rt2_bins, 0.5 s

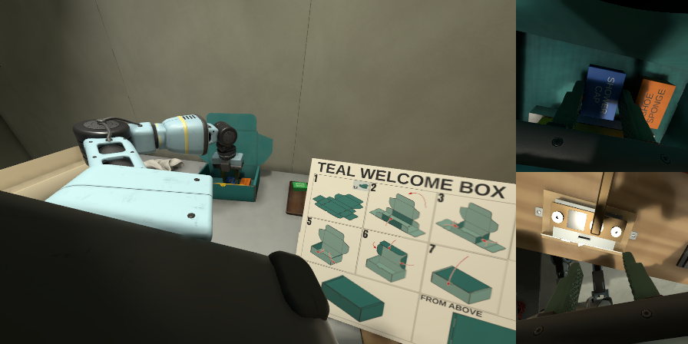R 339 -213 1049, 0 1 -100, 0 -100 -1, 50. L 192 704 828, 4 13 -99, 94 -33 -1, 42. Base. Head 77 30. Camera 169 88 1214, 19 85 -50, 98 -22 0

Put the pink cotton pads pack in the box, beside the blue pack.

0 128 128 128 128 128 128 140 128 128 133 128 128 128 140 128 128 128 128 128
